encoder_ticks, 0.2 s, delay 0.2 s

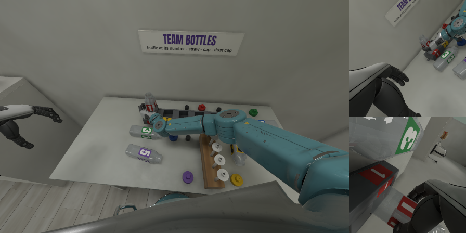R joints 62 4 -101 64 -34 -46 32, 623 42 112, 93 -25 -25, 26 96 0, 50, tips 15 14 124, 21 79 125, 4 80 125. L joints 113 96 -103 125 88 -58 5, 397 373 293, 0 0 -100, -90 43 0, 85, tips 15 3 124, 21 -97 125, 4 -97 125. Torso joints 352. Base. Camera 127 -13 622, 61 -11 -78, -18 -98 0
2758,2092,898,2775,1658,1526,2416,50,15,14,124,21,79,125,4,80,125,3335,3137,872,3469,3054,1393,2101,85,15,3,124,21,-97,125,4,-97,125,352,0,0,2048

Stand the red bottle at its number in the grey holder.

2739,2076,897,2731,1623,1542,2447,35,18,39,119,20,64,122,4,70,123,3335,3136,872,3468,3054,1393,2101,85,15,3,125,21,-97,125,4,-97,125,352,0,0,2048
